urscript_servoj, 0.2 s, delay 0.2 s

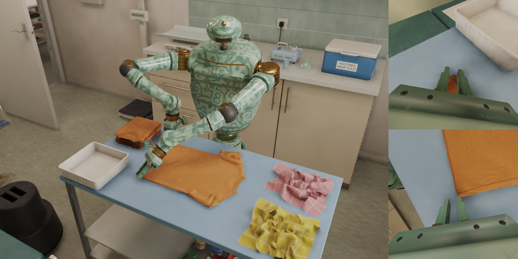R joints 105 37 -124 129 -127 75 -17, 349 -154 23, 0 1 -100, 100 1 0, 16. L joints 81 -12 -103 38 -138 33 21, 678 -138 22, 64 -40 -65, -67 -71 -22, 20. Torso joints 294. Base. Camera 1613 669 1001, -75 -41 -52, -48 88 -2
servoj([1.8347, 0.6517, -2.1575, 2.2548, -2.2164, 1.3076, -0.3011]) # right
rq_move(218) # right
servoj([1.4142, -0.2171, -1.7953, 0.6678, -2.4167, 0.5697, 0.3742]) # left
rq_move(209) # left
set_torso([0.294])
set_base([0.000, 0.000, 0.0000])

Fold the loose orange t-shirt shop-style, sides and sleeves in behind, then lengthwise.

servoj([1.9635, 0.7066, -2.1362, 2.3135, -2.0966, 1.3465, -0.3697]) # right
rq_move(204) # right
servoj([1.5373, -0.1563, -1.8043, 0.8385, -2.3429, 0.7481, 0.3156]) # left
rq_move(203) # left
set_torso([0.296])
set_base([0.000, 0.000, 0.0002])
